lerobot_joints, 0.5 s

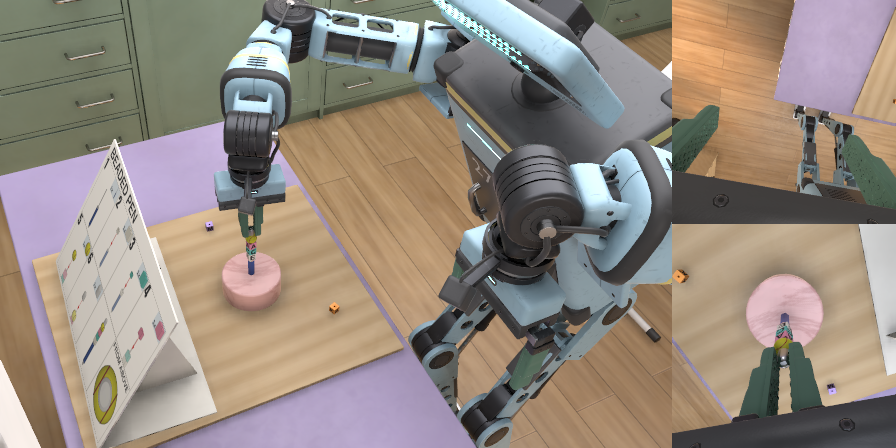R joints 121 34 -95 96 -84 88 162, 522 -159 171, 1 1 -100, 98 -19 1, 11. L joints 5 138 39 86 135 -101 25, 441 351 457, 0 0 -100, 0 -100 0, 110. Torso joints 434. Base. Camera 839 694 1109, -35 -61 -71, -90 44 6
{"right_j1.pos": 120.9, "right_j2.pos": 34.4, "right_j3.pos": -94.6, "right_j4.pos": 95.7, "right_j5.pos": -84.2, "right_j6.pos": 88.3, "right_j7.pos": 161.7, "right_grip.pos": 10, "left_j1.pos": 4.7, "left_j2.pos": 138.4, "left_j3.pos": 38.5, "left_j4.pos": 86.0, "left_j5.pos": 135.1, "left_j6.pos": -100.8, "left_j7.pos": 25.2, "left_grip.pos": 100, "t1.pos": 434.0, "forward.pos": 0.0, "left.pos": 0.0, "turn_left.pos": 0.0}

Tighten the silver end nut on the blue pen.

{"right_j1.pos": 120.5, "right_j2.pos": 34.1, "right_j3.pos": -94.2, "right_j4.pos": 95.3, "right_j5.pos": -84.4, "right_j6.pos": 88.6, "right_j7.pos": 154.4, "right_grip.pos": 23, "left_j1.pos": 4.7, "left_j2.pos": 138.4, "left_j3.pos": 38.5, "left_j4.pos": 86.0, "left_j5.pos": 135.1, "left_j6.pos": -100.8, "left_j7.pos": 25.2, "left_grip.pos": 100, "t1.pos": 434.0, "forward.pos": -0.1, "left.pos": -0.1, "turn_left.pos": 0.0}
